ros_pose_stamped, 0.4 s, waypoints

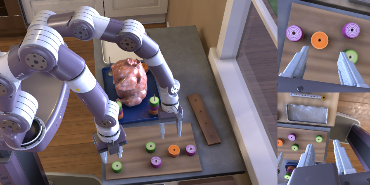R 334 -203 1134, 0 0 -100, -89 -45 0, 40. L 540 49 911, 9 -36 -93, -98 -20 -1, 59. Base. Camera 465 -837 2195, -4 65 -76, 100 7 0
right_pose: {position: {x: 0.3343, y: -0.2034, z: 1.1338}, orientation: {x: -0.851, y: 0.525, z: -0.002, w: 0.001}}
right_gripper: {position: 0.0400}
left_pose: {position: {x: 0.5402, y: 0.0490, z: 0.9109}, orientation: {x: 0.761, y: -0.621, z: 0.150, w: 0.115}}
left_gripper: {position: 0.0593}
base: {forward: 0.0000, left: 0.0000, turn_left: 0.000}

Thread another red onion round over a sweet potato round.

right_pose: {position: {x: 0.3341, y: -0.2036, z: 1.1338}, orientation: {x: -0.851, y: 0.525, z: -0.002, w: 0.002}}
left_pose: {position: {x: 0.4860, y: -0.0391, z: 0.8632}, orientation: {x: 0.732, y: -0.654, z: 0.146, w: 0.126}}
base: {forward: 0.0000, left: -0.0002, turn_left: 0.000}
